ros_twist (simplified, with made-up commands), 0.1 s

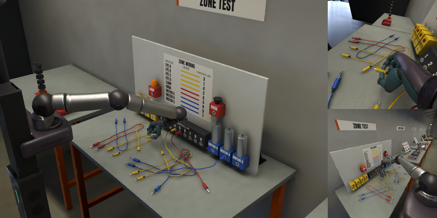R 549 -179 61, -47 8 -88, 8 100 4, 1, tips 18 35 106, 19 56 108, 6 45 62, -10 43 56, -22 42 51. Base. Camera -443 -1529 1077, 56 70 -45, 77 -64 -2

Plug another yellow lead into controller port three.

twist: {linear: {x: 0.039, y: 0.003, z: 0.037}, angular: {x: 0.04, y: -0.07, z: -1.12}}
gripper: {position: 0.000}
thumb: {thumb_x: 0.000, thumb_y: 0.000, thumb_z: 0.000}
index: {index_x: 0.000, index_y: 0.000, index_z: 0.000}
middle: {middle_x: 0.000, middle_y: 0.000, middle_z: 0.000}
ring: {ring_x: 0.000, ring_y: 0.000, ring_z: 0.000}
little: {little_x: 0.000, little_y: 0.000, little_z: 0.000}
cmd_vel: {linear: {x: 0.000, y: 0.000}, angular: {z: 0.00}}
